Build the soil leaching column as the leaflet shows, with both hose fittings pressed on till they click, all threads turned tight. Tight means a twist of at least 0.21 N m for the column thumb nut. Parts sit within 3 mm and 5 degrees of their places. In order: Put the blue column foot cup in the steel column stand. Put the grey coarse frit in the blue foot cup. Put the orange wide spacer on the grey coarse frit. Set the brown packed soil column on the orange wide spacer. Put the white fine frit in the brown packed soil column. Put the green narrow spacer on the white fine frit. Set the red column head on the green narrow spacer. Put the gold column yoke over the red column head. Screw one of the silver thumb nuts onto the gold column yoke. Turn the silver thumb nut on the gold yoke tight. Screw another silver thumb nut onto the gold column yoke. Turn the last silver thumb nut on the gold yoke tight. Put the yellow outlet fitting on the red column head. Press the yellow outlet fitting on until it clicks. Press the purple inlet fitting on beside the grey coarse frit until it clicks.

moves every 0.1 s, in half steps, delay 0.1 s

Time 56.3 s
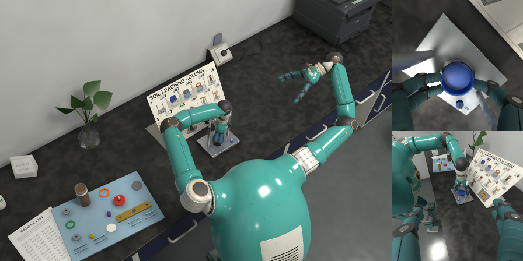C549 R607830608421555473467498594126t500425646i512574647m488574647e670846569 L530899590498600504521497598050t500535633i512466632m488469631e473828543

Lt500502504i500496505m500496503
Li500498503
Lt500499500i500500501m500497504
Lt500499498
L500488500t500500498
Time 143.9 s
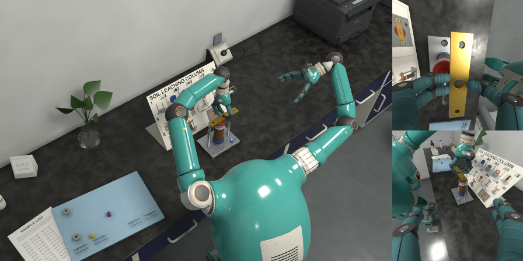C549 R607830608421555473467498594126t500425646i512574647m488574647e670846569 L533855586512598484561480423025t500523630i512481631m488481631e480800536

hold
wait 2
L497500505
L495500509e506498501
L493502509
L495502509502502498500t500486490i500509497m500509497
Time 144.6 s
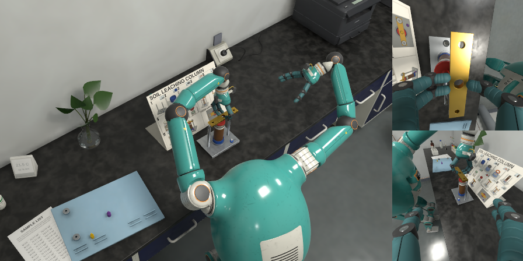C549 R607830608421555473467498594126t500425646i512574647m488574647e670846569 L532855587513598484561480423025t500523630i512481631m488481631e481799536

L493502509
L493502511
L493502509
L495504509
L495504509
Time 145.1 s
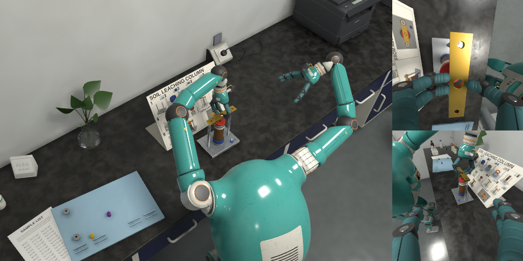C549 R607830608421555473467498594126t500425646i512574647m488574647e670846569 L531856589514598485560480423025t500523630i512480631m488480631e481801537

L493506507502500500500
L495508505
L498510500
L500510500
L500510500
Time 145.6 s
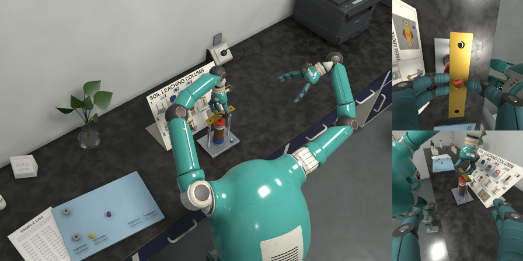C549 R607830608421555473467498594126t500425646i512574647m488574647e670846569 L530858591514598486560480422025t500523630i512480631m488480631e480802538

L500510500
L500512500
L500512500
L500510500
L500510500
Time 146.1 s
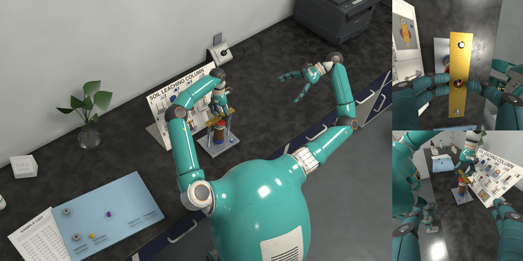C549 R607830608421555473467498594126t500425646i512574647m488574647e670846569 L530861591514598486560480423025t500523630i512480631m488480631e479803538

L500510500
L500512500
L502512500
L502510500
L500508500
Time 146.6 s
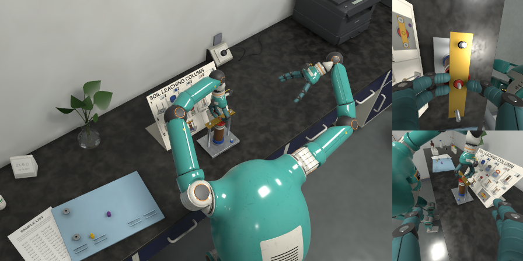C549 R607830608421555473467498594126t500425646i512574647m488574647e670846569 L530864591514598486560480423025t500523630i512480631m488480631e479805538

hold
L500502500
hold
hold
hold
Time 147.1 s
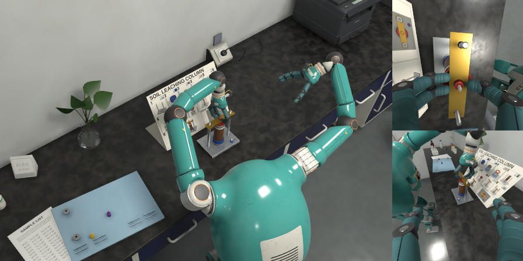C549 R607830608421555473467498594126t500425646i512574647m488574647e670846569 L530865591514598486560480423025t500523630i512480631m488480631e479805539

hold
hold
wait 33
Lt500489493i500508496m500508496
Lt500496498i500503499m500503499
Lt500501500i500499500m500499500
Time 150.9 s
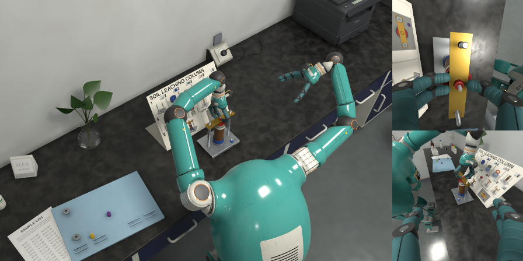C549 R607830608421555473467498594126t500425646i512574647m488574647e670846569 L530865591514598486560480423025t500523630i512480631m488480631e479805539

Lt500502500i500498501m500498501
Lt500503499i500496500m500496500
Lt500504499i500495500m500495500
Lt500503500
Lt500501500
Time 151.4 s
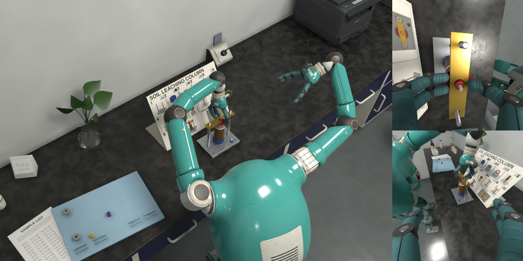C549 R607830608421555473467498594126t500425646i512574647m488574647e670846569 L530865591514598486560480423033t500527629i512476631m488476631e479805539

hold
Lt500499500i500500499
L500498500
L496482501
L488464498502498502500m500500499
L465464479513494504500e460456463
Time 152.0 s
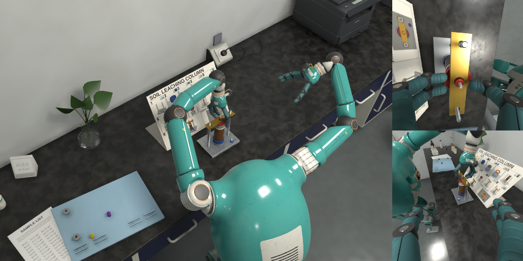C549 R607830608421555473467498594126t500425646i512574647m488574647e670846569 L529861591513598486561481423034t500527630i512475630m488475631e478804538

L443474452525488509500
L426482434532484512500
L419490425534482511500
L412498420536480511500e409460386
L405504416536478511500
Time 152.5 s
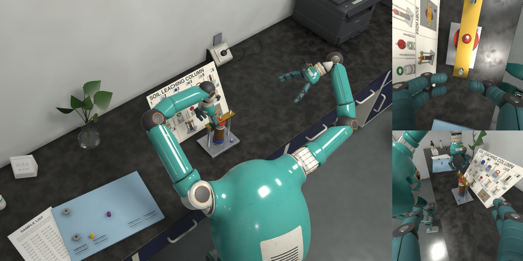C549 R607830608421555473467498594126t500425646i512574647m488574647e670846569 L511857576505599513571506430034t500526630i512475630m488475630e459792520

L403510413532478512500e408508382
L401514415530476510500
L398516420523474509500
L398518424515474506500
L398520424507474503500
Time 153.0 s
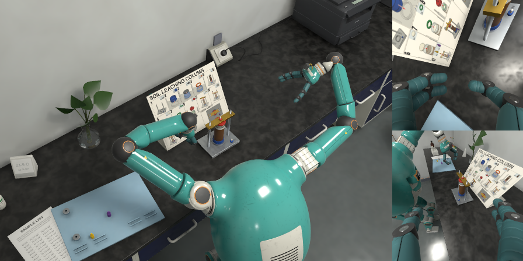C549 R607830608421555473467498594126t500425646i512574647m488574647e670846569 L484860555490591540583530453034t500526630i512475630m488475630e436794487

L396520424500472502500
L396520424496472501500
L398524422490470501500
L402526421488470502500
L403526417488468504500
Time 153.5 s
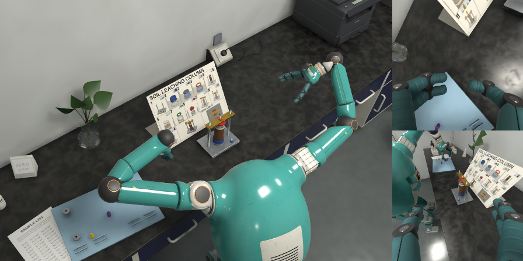C549 R607830608421555473467498594126t500425646i512574647m488574647e670846569 L456866534479592534592530476034t500526630i512475630m488475630e426811456

L407528414488468504500
L411530412490468503500e522560410
L412532409495468505500e533560406
L416534409496470503500e544554409
L416536405496470501500e552548412
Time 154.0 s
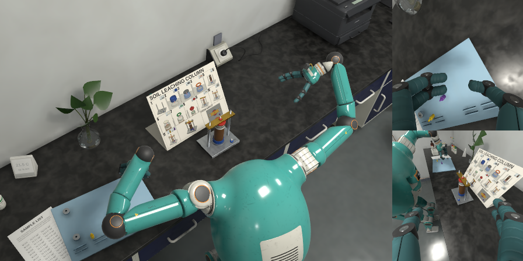C549 R607830608421555473467498594126t500425646i512574647m488574647e670846569 L431875510469593520595532501034t500526630i512475630m488475630e431827429

L418536407497472496500e556544421
L418538407499472492500
L418538407500474488500e553492448
L416538407498474484500e543456462
L414538407497474480500e524454482
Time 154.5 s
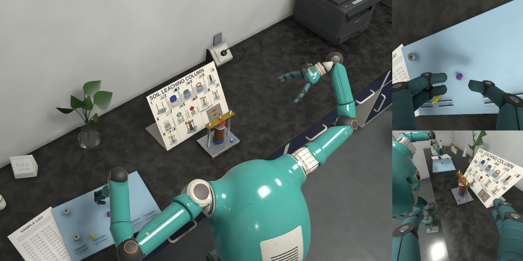C549 R607830608421555473467498594126t500425646i512574647m488574647e670846569 L408885485473596511594524525034t500526630i512475630m488475630e446835409

L412536409497474478500e505456503
L413536411494474475500e484470518
L420534420493476477500e472490528
L432528435493480481500e468498531
L448522449494484485500e470498531
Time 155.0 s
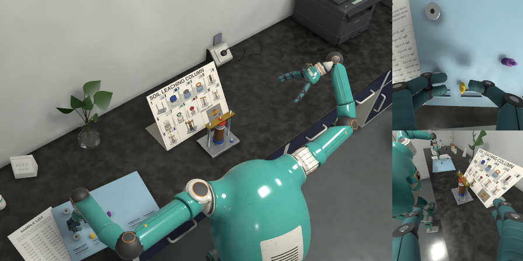C549 R607830608421555473467498594126t500425646i512574647m488574647e670846569 L384895461494600502588504547034t500526630i512475630m488475630e444826412

L462512463496488488500e477498525
L479508479497494494500
L491504491498498498500
hold
hold
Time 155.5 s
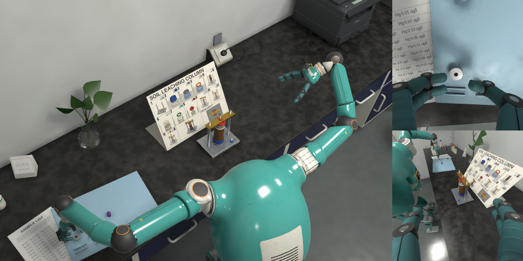C549 R607830608421555473467498594126t500425646i512574647m488574647e670846569 L379897455500600500585499552034t500526630i512475630m488475630e440825416

hold
hold
L498514502502500498500t500498500i500501500m500501500
L494526503t500495498i500503499m500503499
L494530503502500498500t500498499i500502500m500501500
L498530502t500496498i500504499m500504499
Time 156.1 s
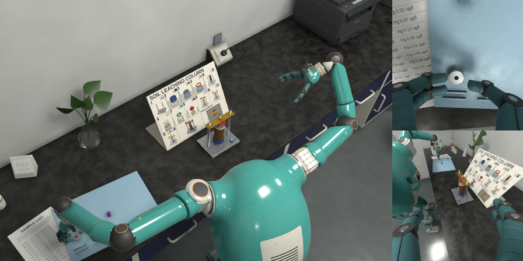C549 R607830608421555473467498594126t500425646i512574647m488574647e670846569 L378901456502600501585498552030t500524629i512476630m488476630e439825417

L500526500t500502501i500499501m500500501
L500520500
hold
L500504500i500499500m500499500
hold
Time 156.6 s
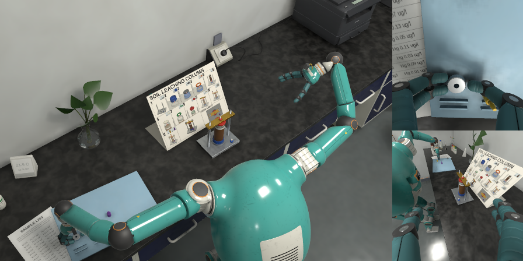C549 R607830608421555473467498594126t500425646i512574647m488574647e670846569 L378906456502600501585497552031t500525629i512476631m488477631e438826419

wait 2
Lt500494500i500505500m500505500
hold
Li500505500m500505500
Lt500497500i500505500m500505500
Lt500501499i500501499m500501499
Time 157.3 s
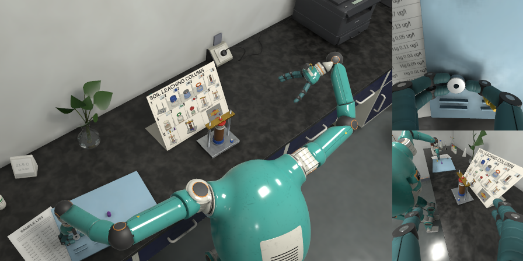C549 R607830608421555473467498594126t500425646i512574647m488574647e670846569 L378906456502600501585497552023t500521630i512481631m488481631e438826419

Lt500499498i500503498m500503498
Lt500496497i500504498m500504498
Lt500495497i500504498m500504498
L500492500t500494498i500505499m500505499
L500482500e505504493
L500474500
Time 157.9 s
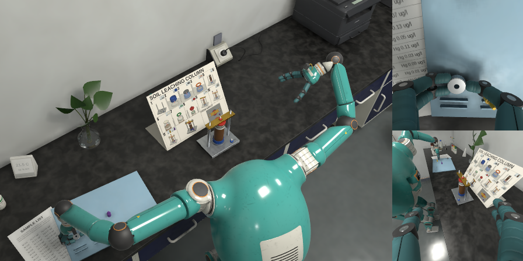C549 R607830608421555473467498594126t500425646i512574647m488574647e670846569 L378904456502600502585497552021t500520629i512482630m488482630e439826418

L500472500t500494498i500505498m500506498
L500478500
L500488500
hold
L500500500
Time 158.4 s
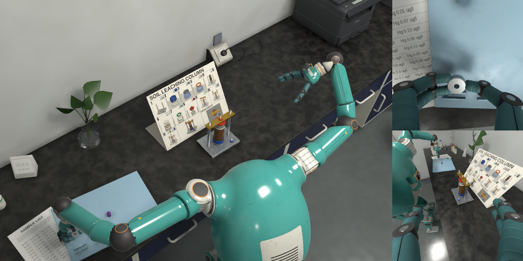C549 R607830608421555473467498594126t500425646i512574647m488574647e670846569 L378900456502600501585497552021t500520629i512482631m488482631e439826418

hold
L507498507500496500500
L521492521500486500500
L540484539500476500500
L554476555500466500500e510498488
L568472567500458500500e509498491
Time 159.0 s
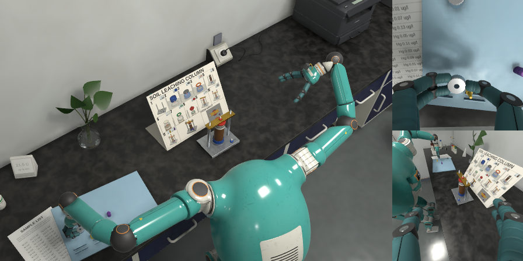C549 R607830608421555473467498594126t500425646i512574647m488574647e670846569 L386896463502600501575498566021t500520629i512482631m488482631e441825416

L578468578500450500500e505492495
L584464583500444498500e497488507
L587462587500444498500e490492514
L587464587500444498500e483494523
L587464589500442500500e476492532
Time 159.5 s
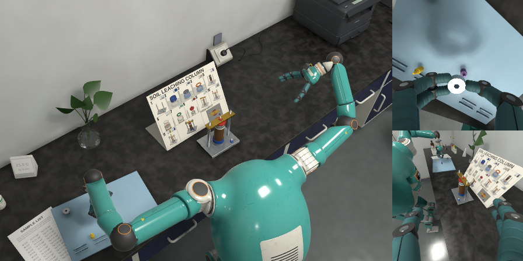C549 R607830608421555473467498594126t500425646i512574647m488574647e670846569 L409887485502600501535498594021t500520629i512482631m488482631e440822418

L587464587500442498500e470492543
L589462588500444498500
L589464588500444498500
L589464586502442498500
L587464585502442498500
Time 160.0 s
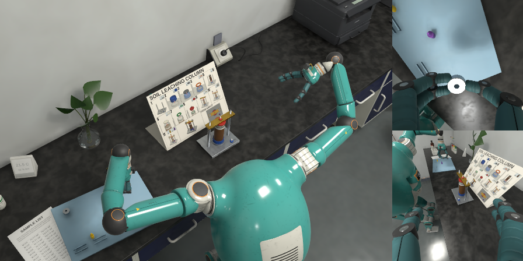C549 R607830608421555473467498594126t500425646i512574647m488574647e670846569 L433877508502600501484499599021t500520629i512482631m488482631e431819433

L587464587500444498500
L587464587500444498500
L589464588500442498500
L589464586500442498500e493470622
L589464584500444498500
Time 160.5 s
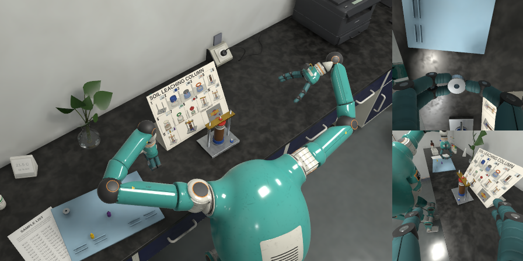C549 R607830608421555473467498594126t500425646i512574647m488574647e670846569 L455868529502600501441501580021t500520629i512482631m488482631e425815457

L589464584500444500500
L589468584500444500500
L589470586500444498500e540464613
L591470586502442498500
L589472584502444500500
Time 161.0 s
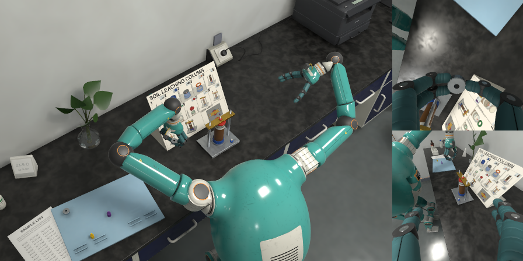C549 R607830608421555473467498594126t500425646i512574647m488574647e670846569 L481859554502600500406502535021t500520629i512482631m488482631e434803496

L591474586500444500500
L593480584500444498500
L592486582502446498500
L583494573502452500500e578482568
L571502561500460500500e572486554
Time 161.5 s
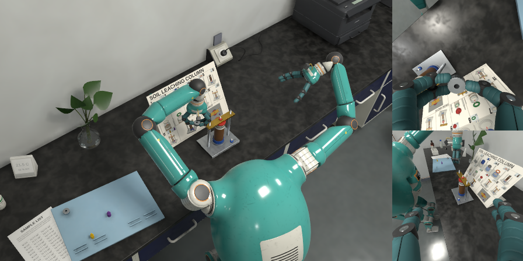C549 R607830608421555473467498594126t500425646i512574647m488574647e670846569 L504854574503600500401503490021t500520629i512482631m488482631e450798517

L557506544500470500500
L539506531502480500500
L523504519502488500500
hold
hold
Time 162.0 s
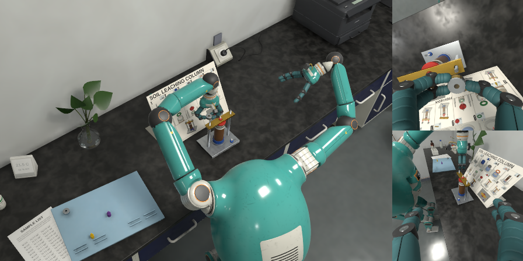C549 R607830608421555473467498594126t500425646i512574647m488574647e670846569 L515855583502600500405502469021t500520629i512482631m488482631e465797527

hold
hold
hold
L502500498
L503502493
L503504490
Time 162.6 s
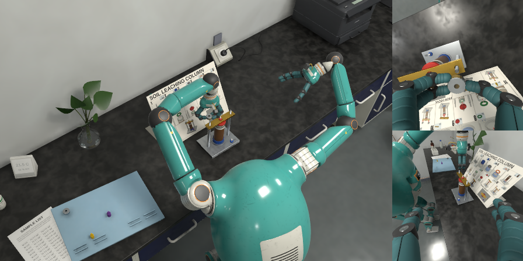C549 R607830608421555473467498594126t500425646i512574647m488574647e670846569 L515855583502600500405502469021t500520629i512482631m488482631e465797528

L503504490500500502500
L505504491
L505504491
L503506492
L501508496
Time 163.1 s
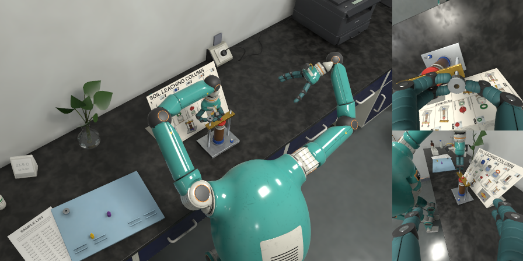C549 R607830608421555473467498594126t500425646i512574647m488574647e670846569 L516856580501600500405501469021t500520629i512482631m488482631e464796527

L502510498
L500512498
L500512500
L500512500
L500512500
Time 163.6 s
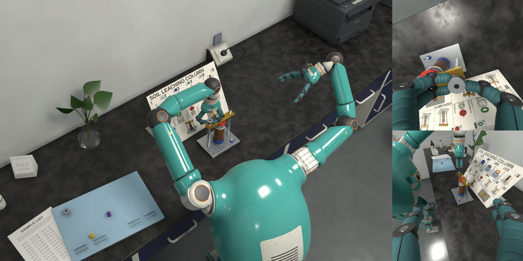C549 R607830608421555473467498594126t500425646i512574647m488574647e670846569 L516860580501600500405501469021t500520629i512482631m488482631e463798527

L500510500t500495499i500506497m500506497
L500510500
L500510500
L500508500
hold
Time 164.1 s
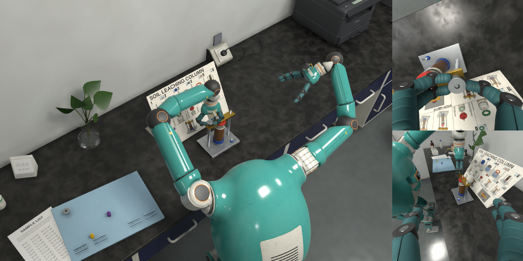C549 R607830608421555473467498594126t500425646i512574647m488574647e670846569 L517862580501600500405501469021t500520630i512482630m488482630e463799528

hold
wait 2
L500500498500524502500
L500500500500550502500
L500502500500576500500
L500502500500594500500
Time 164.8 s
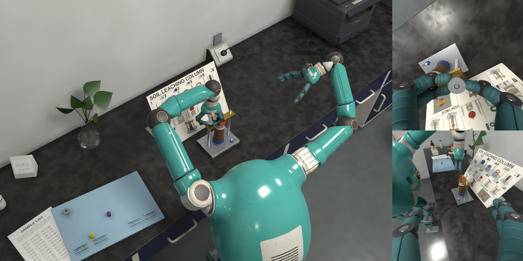C549 R607830608421555473467498594126t500425646i512574647m488574647e670846569 L517862580501600501400501502021t500520630i512482630m488482630e463801528

L500502500498604500500
L502502500498606500500
L502502500500606500500
L502502498500604500500
L502502500500604502500
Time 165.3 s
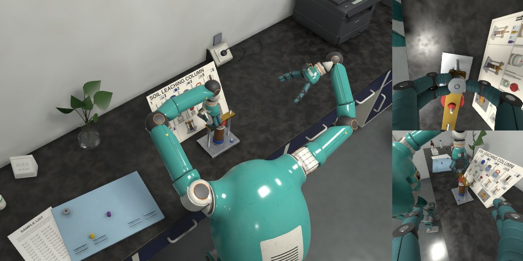C549 R607830608421555473467498594126t500425646i512574647m488574647e670846569 L517862580501600501438500578021t500521630i512483630m488482630e461806530

L502502500500606502500e499514506
L502502498500606500500
L502502498498606500500
L502502498498606502500t500494497i500504498
L502502498500604502500
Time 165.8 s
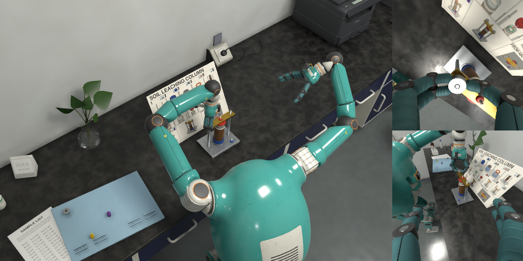C549 R607830608421555473467498594126t500425646i512574647m488574647e670846569 L517862580501600500539499592021t500521630i512483630m488483630e460811532

L502502498500606500500
L502502498500606500500
L502502498498604500500
L504502497498606502500e501510504
L502502498500606502500
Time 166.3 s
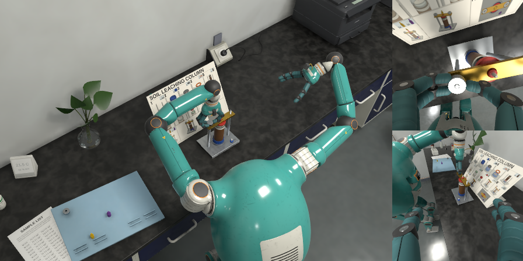C549 R607830608421555473467498594126t500425646i512574647m488574647e670846569 L517862580501600500598499519021t500520629i512482630m488483630e460816534

L502500498500606500500
L502502498500604500500
L502502498500606500500
L502502498500606502500
L502502498500606502500
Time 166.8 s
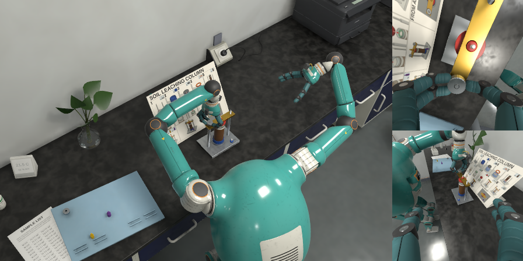C549 R607830608421555473467498594126t500425646i512574647m488574647e670846569 L517862580501600500570500429021t500520629i512482630m488482630e459820535

L502502498500606500500e500500500
L502502498500606500500e499486496
L502502498500606500500
L502502498500606500500
L502502498500606502500
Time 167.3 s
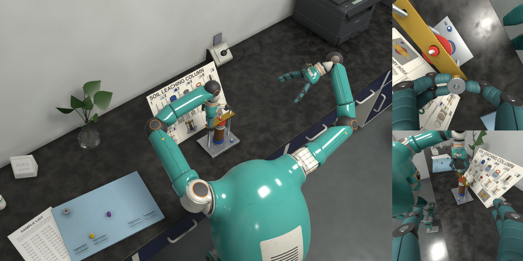C549 R607830608421555473467498594126t500425646i512574647m488574647e670846569 L516862580501600500489501401021t500520629i512482630m488482630e459820535

L502502498500598502500
L502502500498562500500
L502502498498522500500
hold
hold
